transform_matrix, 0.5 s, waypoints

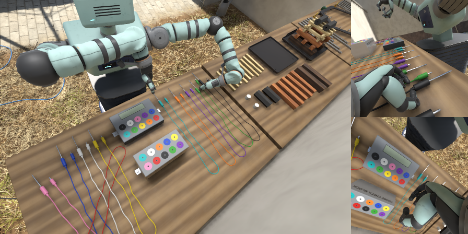R 444 66 1035, 92 2 -40, -39 26 -88, 11, tips 14 23 91, 15 56 92, 5 37 63. L 365 427 819, -55 -10 -83, -19 98 0, 10, tips 14 -23 90, 15 -55 91, 5 -36 62. Base. Camera 794 -104 1584, -35 32 -88, 46 88 14
right matrix: -0.085 -0.389 0.917 0.444 -0.964 0.264 0.022 0.066 -0.250 -0.883 -0.397 1.035; gripper: 0.011; thumb: 0.014 0.023 0.091; index: 0.015 0.056 0.092; middle: 0.005 0.037 0.063
left matrix: -0.816 -0.189 -0.546 0.365 -0.159 0.982 -0.102 0.427 0.555 0.004 -0.832 0.819; gripper: 0.010; thumb: 0.014 -0.023 0.090; index: 0.015 -0.055 0.091; middle: 0.005 -0.036 0.062
base: 0.000 0.000 0.000

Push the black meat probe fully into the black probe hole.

right matrix: -0.086 -0.389 0.917 0.445 -0.964 0.263 0.022 0.066 -0.250 -0.883 -0.398 1.034; gripper: 0.010; thumb: 0.014 0.023 0.090; index: 0.014 0.056 0.092
left matrix: -0.815 -0.188 -0.548 0.359 -0.158 0.982 -0.101 0.427 0.557 0.004 -0.830 0.814; gripper: 0.011; thumb: 0.015 -0.024 0.090; index: 0.014 -0.057 0.092
